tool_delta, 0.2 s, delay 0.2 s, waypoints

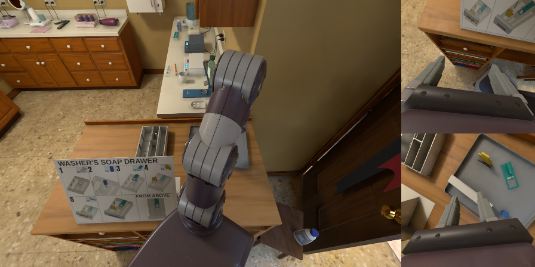R 45 625 471, -37 87 32, 77 9 64, 38. L -434 649 -23, -15 75 64, 99 11 10, 94. Base. Head -57 51. Camera 786, 0 77 63, 100 0 0

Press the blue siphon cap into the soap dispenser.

R469561500492475524500 L500500500 B500500501 E502500
